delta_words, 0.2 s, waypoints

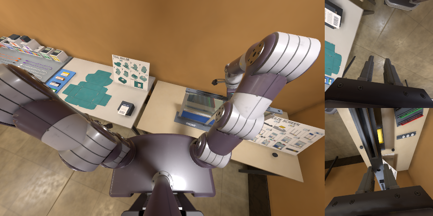R 416 553 358, 40 91 -13, 31 0 95, 26. L -383 644 165, -22 98 3, 1 4 -100, 28. Base. Head 0 62. Camera 1774, 0 88 47, 100 0 0

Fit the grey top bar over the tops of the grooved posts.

R right 0 tipaway 0 close 26 L left 1 down 1 tipaway 0 B500501500 E501500
